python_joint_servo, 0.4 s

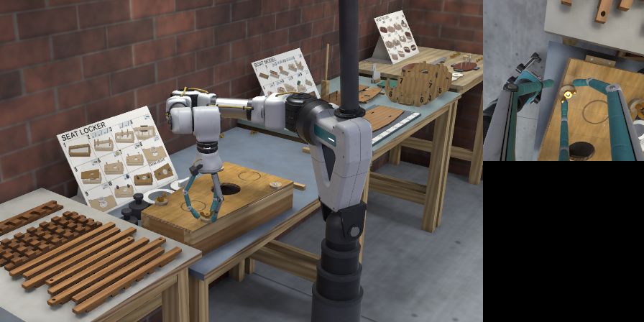R joints 92 44 -78 120 -87 100 -27, 405 -107 128, 0 0 -100, 21 -98 0, 47, tips 0 -29 200, 25 15 199, -26 18 200. Torso joints 282. Base. Camera 995 1454 971, -38 -85 -37, -92 40 1
arm.servo_j([1.614, 0.776, -1.367, 2.087, -1.524, 1.740, -0.470])
arm.gripper.move(0.047)
arm.move_thumb(0.000, -0.029, 0.200)
arm.move_index(0.025, 0.015, 0.199)
arm.move_middle(-0.026, 0.018, 0.200)
torso.move(0.282)
base.move(0.000, 0.000, 0.000)

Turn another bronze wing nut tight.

arm.servo_j([1.620, 0.757, -1.374, 2.058, -1.526, 1.737, -0.204])
arm.gripper.move(0.046)
arm.move_thumb(0.000, -0.029, 0.199)
arm.move_index(0.025, 0.014, 0.199)
arm.move_middle(-0.028, 0.011, 0.200)
